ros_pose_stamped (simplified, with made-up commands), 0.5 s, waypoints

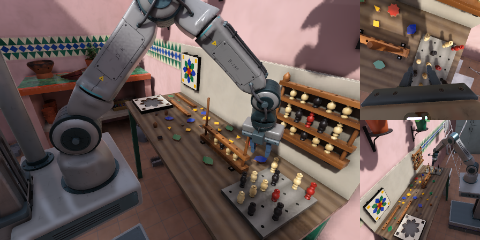R 560 -245 172, 26 2 -96, 29 -96 6, 36. Base. Camera 48 -505 564, 50 73 -48, 83 -56 1
pose: {position: {x: 0.5600, y: -0.2453, z: 0.1721}, orientation: {x: 0.980, y: 0.147, z: 0.133, w: 0.009}}
gripper: {position: 0.0363}
base: {forward: 0.0000, left: 0.0000, turn_left: 0.000}

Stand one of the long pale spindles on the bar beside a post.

pose: {position: {x: 0.6527, y: -0.2465, z: 0.1628}, orientation: {x: 0.985, y: -0.039, z: 0.167, w: 0.011}}
base: {forward: -0.0001, left: 0.0000, turn_left: -0.001}
